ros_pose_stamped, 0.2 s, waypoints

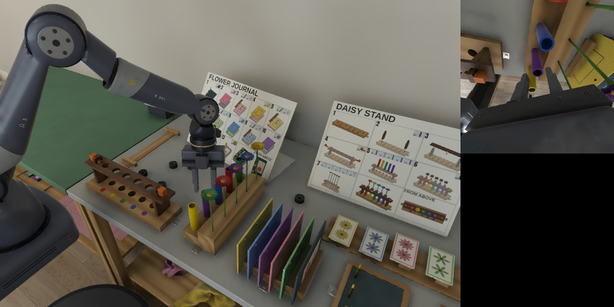R 419 -335 146, -23 -13 -97, 50 -87 -1, 36. Base. Camera -54 -744 727, 66 45 -60, 55 -84 -2
pose: {position: {x: 0.4187, y: -0.3346, z: 0.1464}, orientation: {x: 0.958, y: 0.256, z: -0.128, w: 0.031}}
gripper: {position: 0.0360}
base: {forward: 0.0000, left: 0.0000, turn_left: 0.000}

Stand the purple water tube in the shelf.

pose: {position: {x: 0.4194, y: -0.3349, z: 0.1328}, orientation: {x: 0.957, y: 0.260, z: -0.125, w: 0.035}}
